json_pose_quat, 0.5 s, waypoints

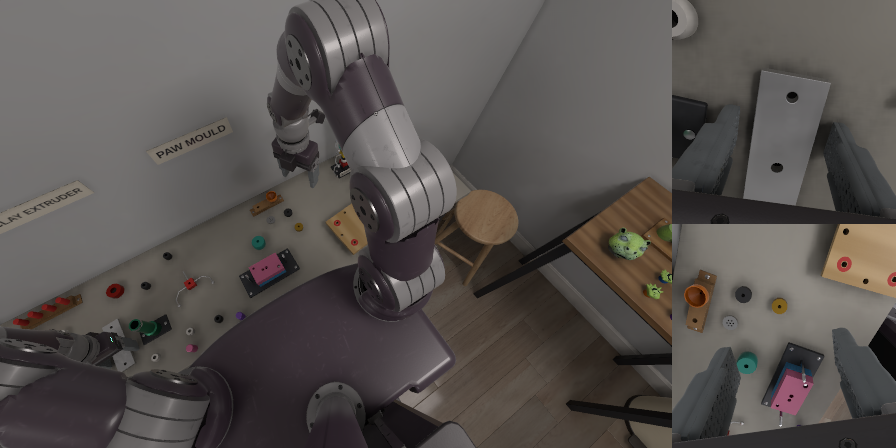R 423 -190 262, 0 0 -100, -84 -54 0, 70. L 335 444 14, 0 0 -100, -8 100 0, 64. Base. Camera -4 -31 889, 37 -24 -90, -53 -85 0
{"right": {"position": [0.423, -0.190, 0.262], "rotation": [0.002, -0.877, 0.480, 0.001], "gripper": 0.070}, "left": {"position": [0.335, 0.444, 0.014], "rotation": [0.000, -0.038, 0.999, 0.002], "gripper": 0.064}, "base": [0.000, 0.000, 0.000]}

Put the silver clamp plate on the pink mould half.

{"right": {"position": [0.423, -0.191, 0.262], "rotation": [0.000, -0.875, 0.483, 0.000]}, "left": {"position": [0.335, 0.444, 0.012], "rotation": [0.002, -0.038, 0.999, 0.003], "gripper": 0.024}}
